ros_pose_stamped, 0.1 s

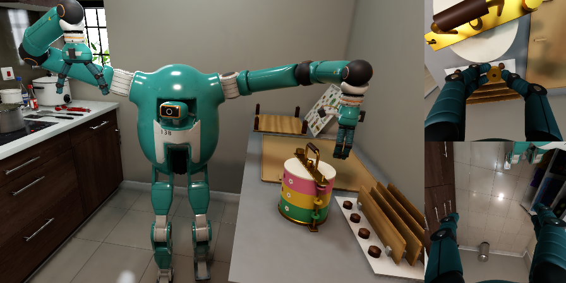R 292 -302 355, -1 0 -100, 0 100 0, 126, tips 0 -75 146, 12 74 147, -12 74 147. L 495 511 213, 0 0 -100, -91 42 0, 17, tips 0 18 145, 12 -15 146, -12 -18 146. Base. Camera 1194 61 519, -93 8 -36, 7 100 3
right_pose: {position: {x: 0.2925, y: -0.3016, z: 0.3551}, orientation: {x: 0.000, y: -1.000, z: 0.001, w: 0.003}}
right_gripper: {position: 0.1261}
right_thumb: {thumb_x: 0.0000, thumb_y: -0.0749, thumb_z: 0.1456}
right_index: {index_x: 0.0115, index_y: 0.0736, index_z: 0.1467}
right_middle: {middle_x: -0.0115, middle_y: 0.0736, middle_z: 0.1467}
left_pose: {position: {x: 0.4954, y: 0.5114, z: 0.2131}, orientation: {x: 0.540, y: -0.842, z: -0.001, w: 0.001}}
left_gripper: {position: 0.0174}
left_thumb: {thumb_x: 0.0000, thumb_y: 0.0178, thumb_z: 0.1452}
left_index: {index_x: 0.0115, index_y: -0.0152, index_z: 0.1465}
left_middle: {middle_x: -0.0115, middle_y: -0.0182, middle_z: 0.1460}
base: {forward: 0.0000, left: 0.0000, turn_left: 0.000}

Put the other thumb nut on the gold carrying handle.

right_pose: {position: {x: 0.2885, y: -0.3009, z: 0.3565}, orientation: {x: 0.000, y: -1.000, z: 0.002, w: 0.001}}
left_pose: {position: {x: 0.4917, y: 0.5124, z: 0.2150}, orientation: {x: 0.540, y: -0.841, z: 0.001, w: 0.000}}
left_gripper: {position: 0.0023}
left_thumb: {thumb_x: 0.0000, thumb_y: 0.0084, thumb_z: 0.1419}
left_index: {index_x: 0.0115, index_y: -0.0062, index_z: 0.1434}
left_middle: {middle_x: -0.0115, middle_y: -0.0102, middle_z: 0.1430}
base: {forward: 0.0226, left: -0.0062, turn_left: 0.000}
